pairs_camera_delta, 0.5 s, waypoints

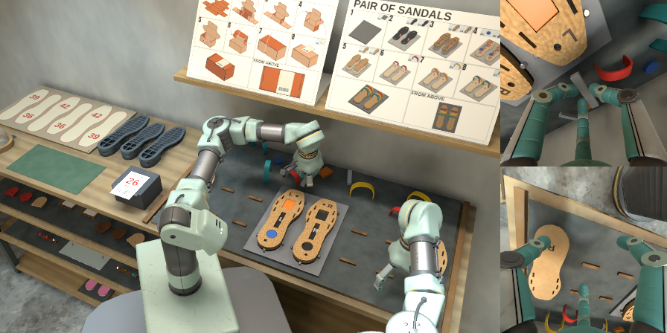R 386 293 1167, 3 75 67, -80 -38 46, 110, tips 0 -63 147, 55 31 147, -55 32 146. L 191 34 1492, 11 53 84, -88 -35 33, 17, tips 0 18 146, 13 -9 145, -13 -9 145. Base. Camera 1076, -2 -76 -65

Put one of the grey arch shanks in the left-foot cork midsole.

R: position x=+0 y=+0 z=+0 thumb thumb_x=+0 thumb_y=-1 thumb_z=+0 index index_x=+0 index_y=+0 index_z=+0 middle middle_x=+1 middle_y=+0 middle_z=+0 | L: position x=-70 y=+73 z=-91 rotation rx=-11.8 ry=-3.4 rz=+1.2 grip=-15 thumb thumb_x=+0 thumb_y=-3 thumb_z=-1 index index_x=-2 index_y=+2 index_z=-1 middle middle_x=+2 middle_y=+2 middle_z=-1 | base forward=+0 left=+0 turn_left=+0.0
